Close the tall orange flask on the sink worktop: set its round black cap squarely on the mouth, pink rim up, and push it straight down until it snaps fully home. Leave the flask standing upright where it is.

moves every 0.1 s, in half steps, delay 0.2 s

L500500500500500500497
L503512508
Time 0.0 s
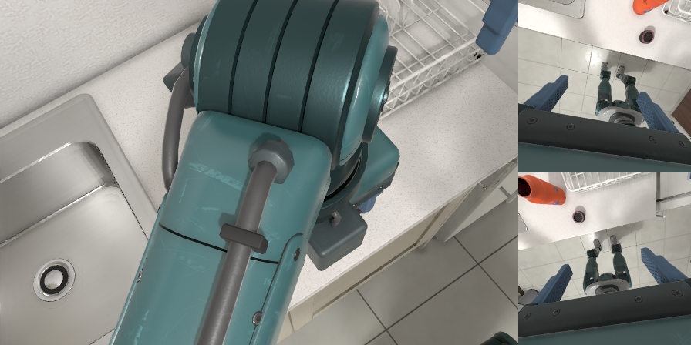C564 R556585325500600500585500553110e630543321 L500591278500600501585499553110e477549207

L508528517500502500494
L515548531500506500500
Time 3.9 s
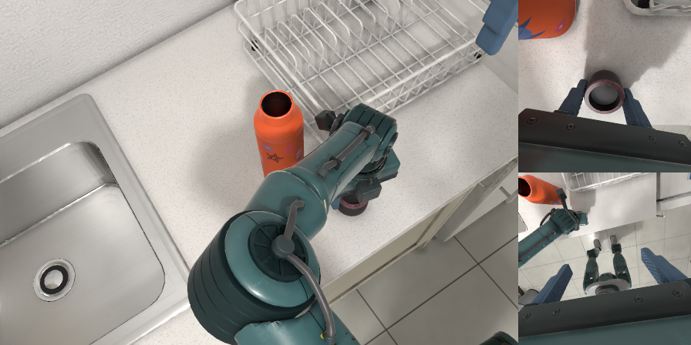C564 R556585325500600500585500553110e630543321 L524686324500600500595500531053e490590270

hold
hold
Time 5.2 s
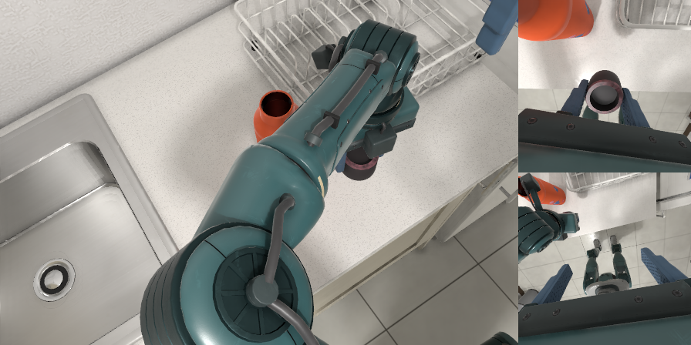C564 R556585325500600500585500553110e630543321 L522643324500600500594500534051e489566259

L472400514498498499500e510470487
L452420525
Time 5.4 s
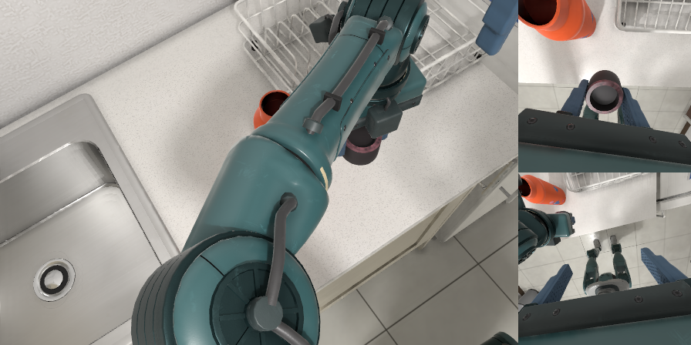C564 R556585325500600500585500553110e630543321 L521631325500600500594500534051e490562257

L432448535500498500500
L415488543500498500500
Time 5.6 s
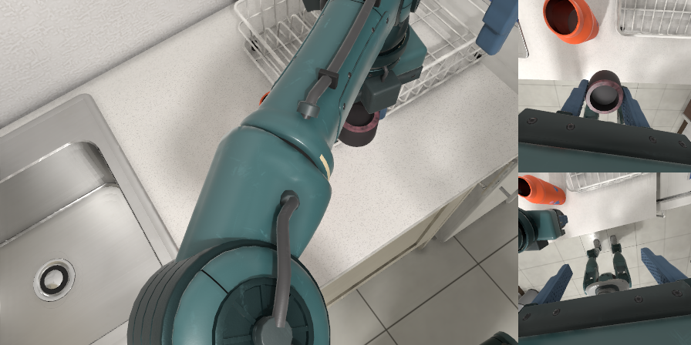C564 R556585325500600500585500553110e630543321 L517621327500600500594500535051e490560257

L413516544500498500500
L430528535500498500500
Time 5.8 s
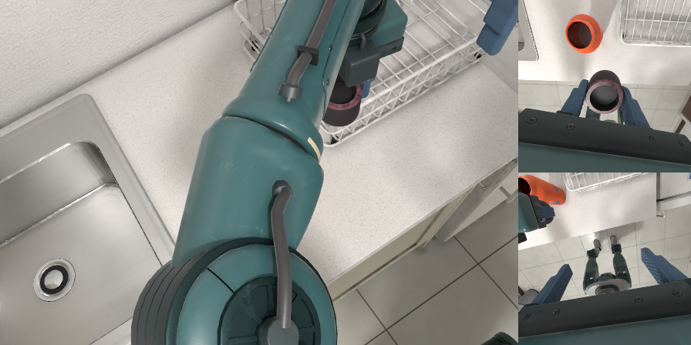C564 R556585325500600500585500553110e630543321 L509616331500600500593500536051e490563259

L455526524
L477518512
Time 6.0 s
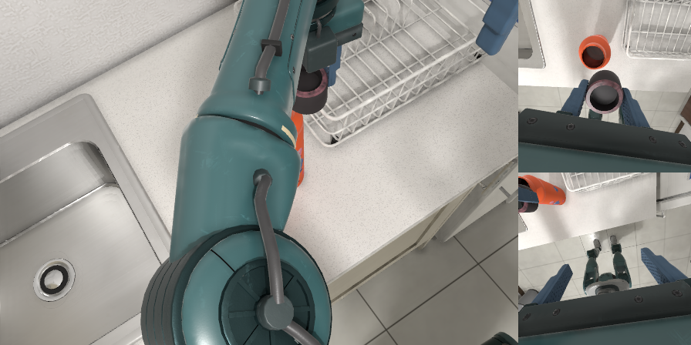C564 R556585325500600500585500553110e630543321 L500619336500600500593500537051e490567261

hold
hold
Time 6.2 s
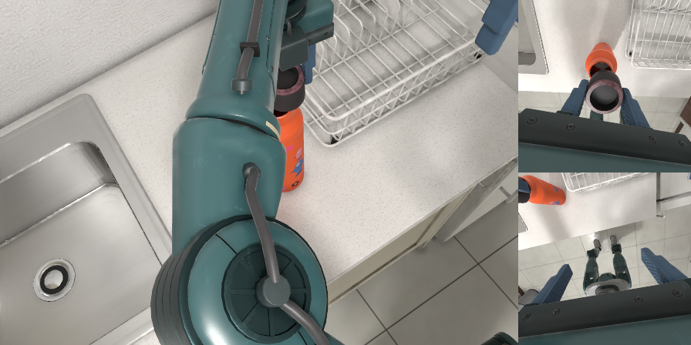C564 R556585325500600500585500553110e630543321 L496621338500600500593500537051e490569263

hold
L495512502e504498502
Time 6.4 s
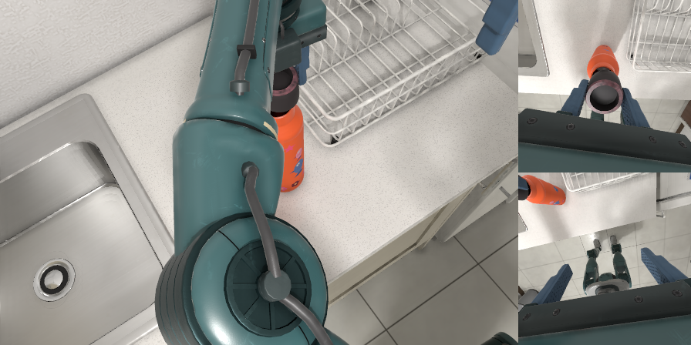C564 R556585325500600500585500553110e630543321 L495622338500600500593500537051e490569263

L492524503499500502500
L494528504
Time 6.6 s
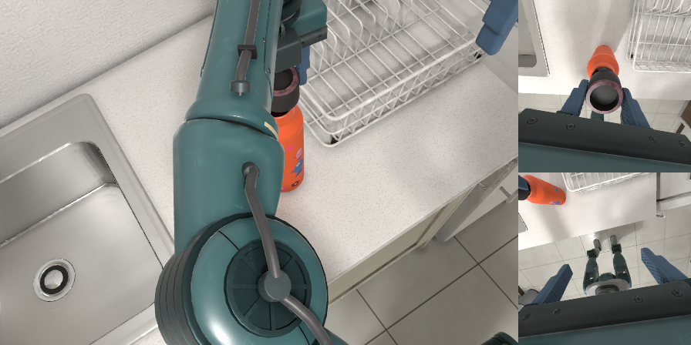C564 R556585325500600500585500553110e630543321 L495622338500600500593500537051e490569263

L497524501
L498522499
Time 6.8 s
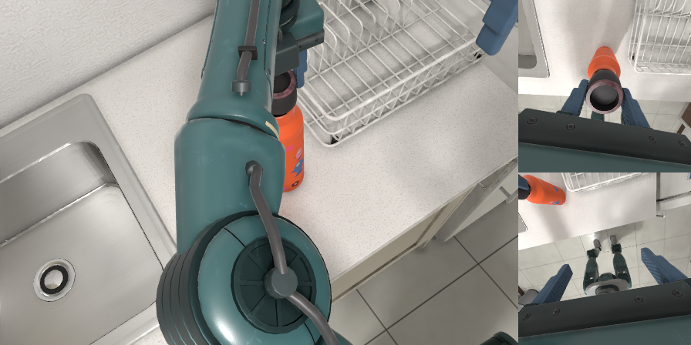C564 R556585325500600500585500553110e630543321 L494625338499600500593501537051e491570263

L500520500502500501497
L500514500
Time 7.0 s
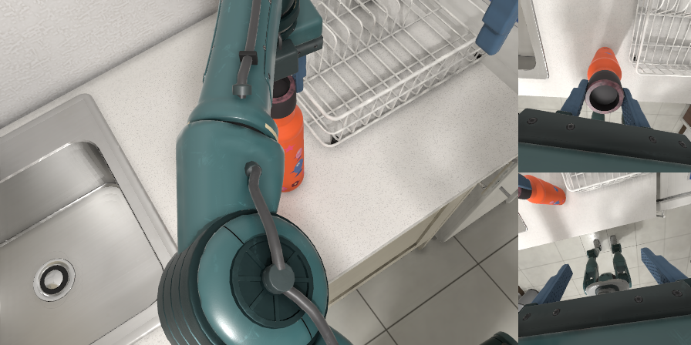C564 R556585325500600500585500553110e630543321 L494627338499600500593501537052e490570263

L500504500500500500505
hold
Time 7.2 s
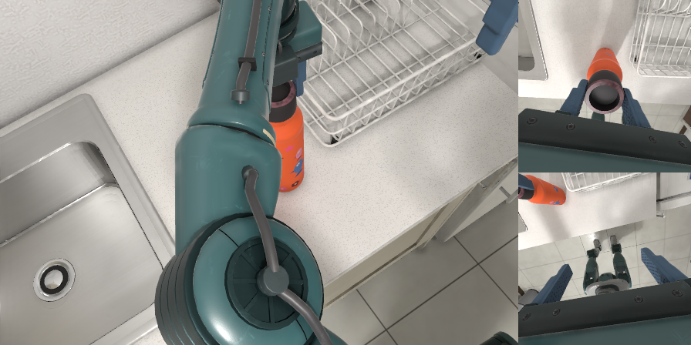C564 R556585325500600500585500553110e630543321 L494629338499600500593501537053e490571263

hold
hold
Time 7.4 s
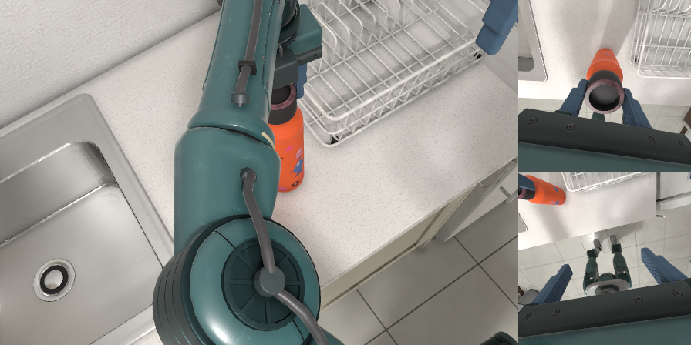C564 R556585325500600500585500553110e630543321 L494630338499600500593501537054e490571263

hold
L500510500500500500490
L500520500
L500528500
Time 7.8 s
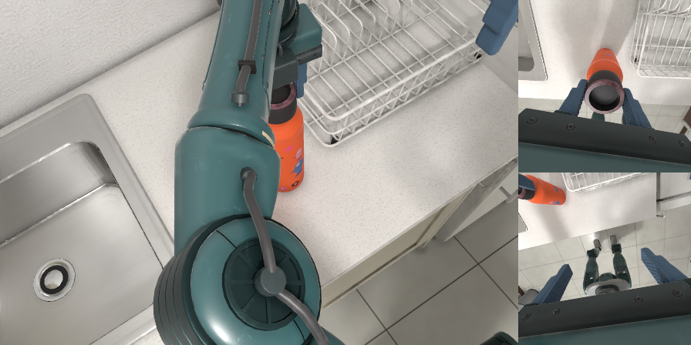C564 R556585325500600500585500553110e630543321 L494630338499600500593501537054e490571263

L500528500
L500534500
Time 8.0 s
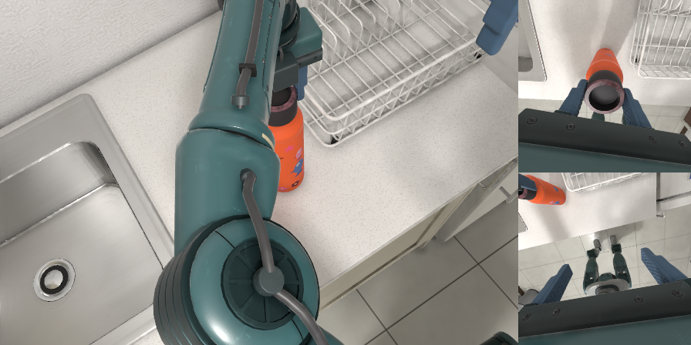C564 R556585325500600500585500553110e630543321 L494632338499600500593501537054e489573263

L499544502
L499544502
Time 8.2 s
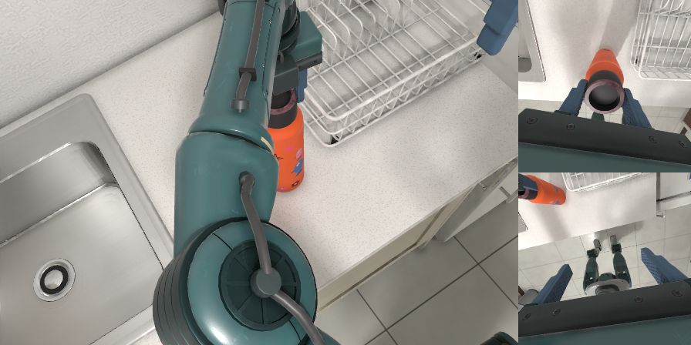C564 R556584325500600500585500553110e630543321 L494633338499600501593501537054e489573263

L500542500
L499530502
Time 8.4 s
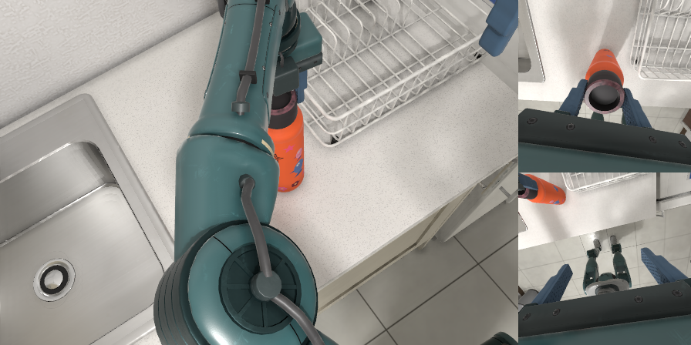C564 R556584325500600500585500553110e630543321 L494633338499600501593500537054e489573263

L499518502
L500514500
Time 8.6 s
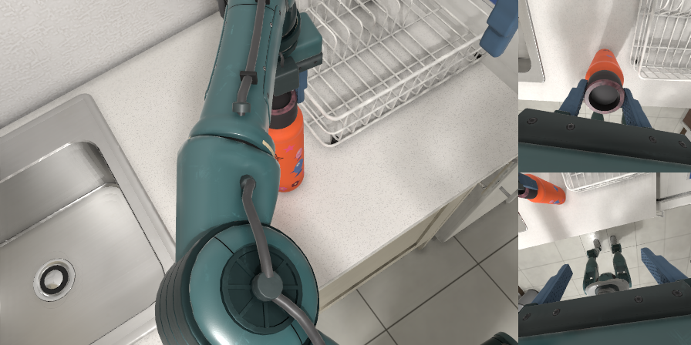C564 R556585325500600500585500553110e630543321 L494633338499600501593501537054e489573263

hold
hold
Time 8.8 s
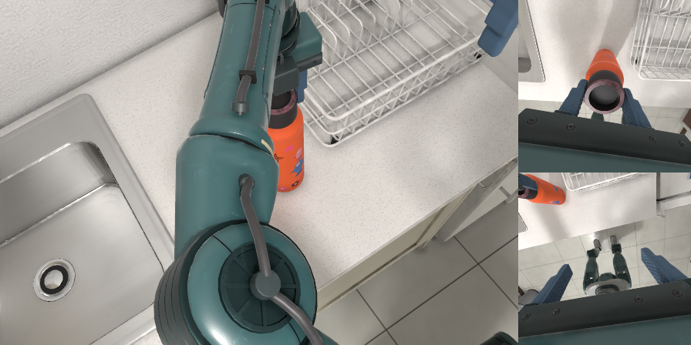C564 R556585325500600500585500553110e630543321 L494633338499600501593501537054e489573263

hold
L500508500497500501524
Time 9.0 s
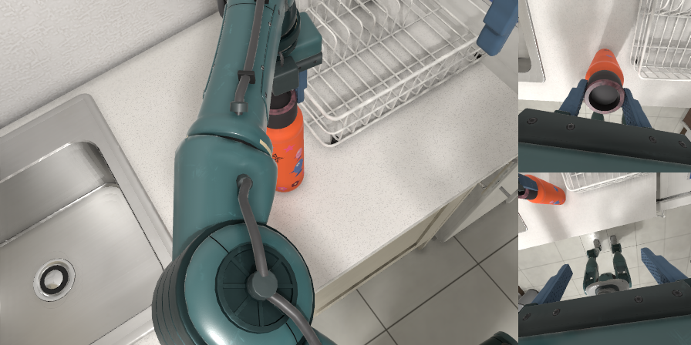C564 R556585325500600500585500553110e630543321 L494633338499600501593501537054e488573263

L500498500497500501525e507492503
L500478500e509484500
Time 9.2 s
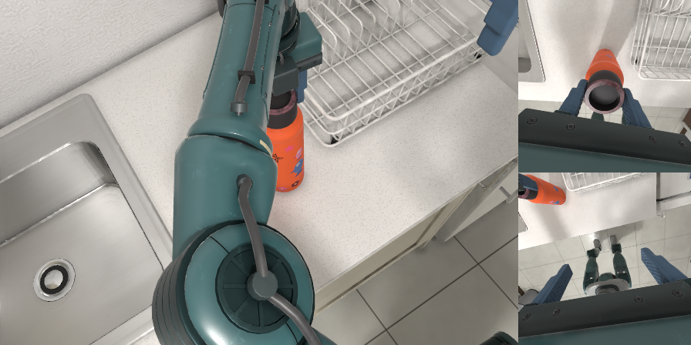C564 R556585325500600500585500553110e630543321 L494633338499600501593501537054e488573263

L503454499500502500513e510480498
L504428491e509470491
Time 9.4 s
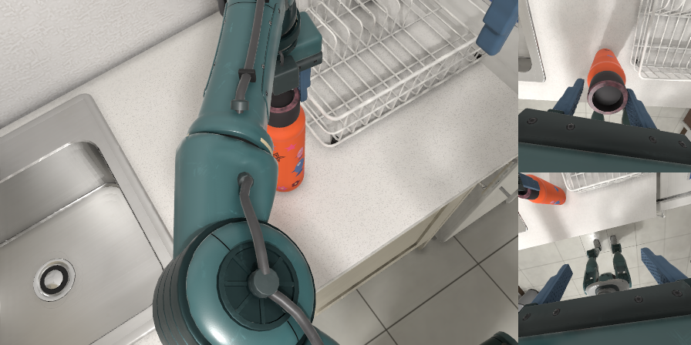C564 R556585325500600500585500553110e630543321 L494632338499600500593501537073e489572263

L506416481500500500503e505462483
L512424457e490454463
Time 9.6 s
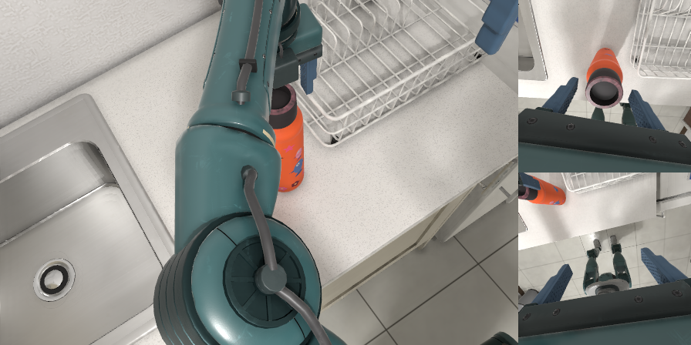C564 R556585325500600500585500553110e630543321 L494626338499600500593501537081e490569262

L519446436e476454446
L518466440
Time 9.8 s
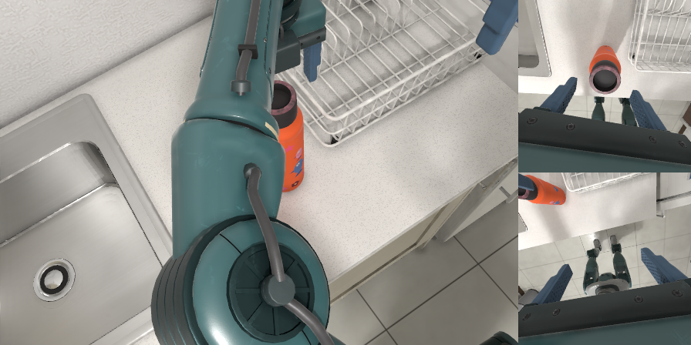C564 R556585325500600500585500553110e630543321 L495619336499600500593501537084e491566261

L513480456
L508494477
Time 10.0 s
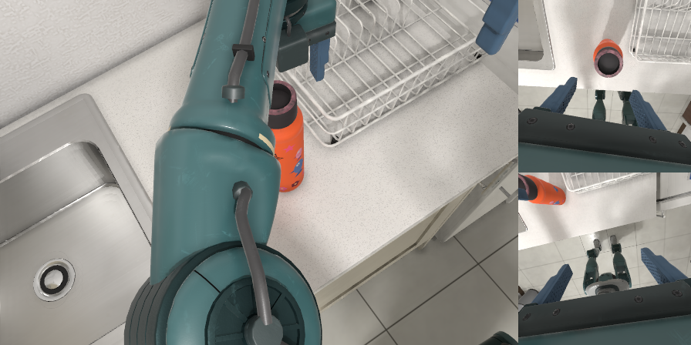C564 R556585325500600500585500553110e630543321 L497612328499600500593501537084e487560252

L503500493
hold
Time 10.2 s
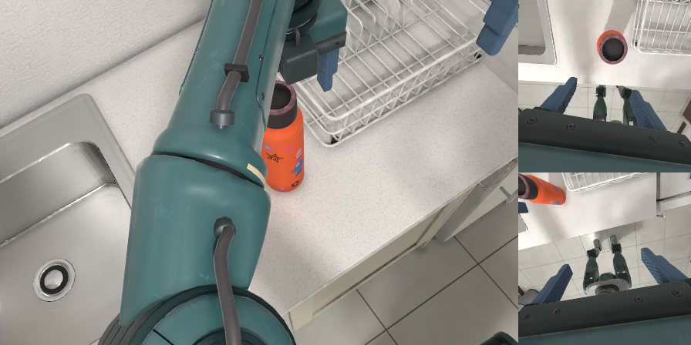C564 R556585325500600500585500553110e630543321 L499610324499600501593501537084e485559250

L500500500
hold
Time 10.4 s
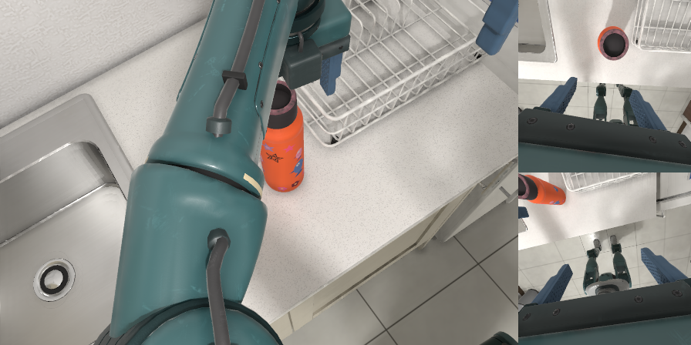C564 R556585325500600500585500553110e630543321 L499610324499600500593501537084e485559250

hold
hold
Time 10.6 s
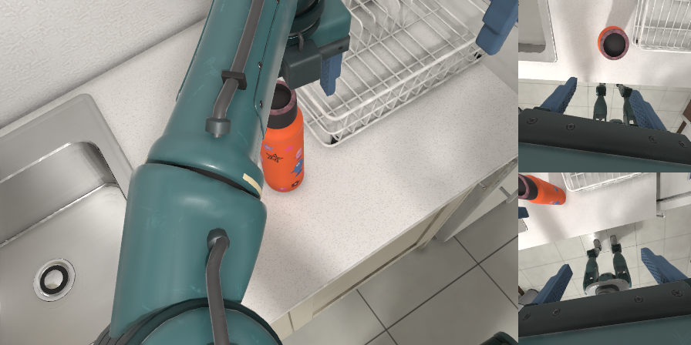C564 R556585325500600500585500553110e630543321 L499610324499600500593501537084e485559250

hold
hold
